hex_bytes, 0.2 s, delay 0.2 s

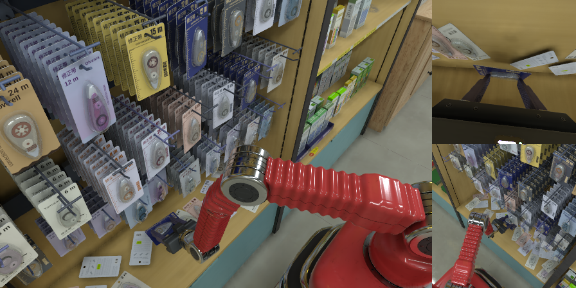R -211 1098 654, -60 54 59, -73 -7 -68, 78. Camera 1188, -1 71 71, 100 1 0

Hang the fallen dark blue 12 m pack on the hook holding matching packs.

81A6F56356EA79969C674
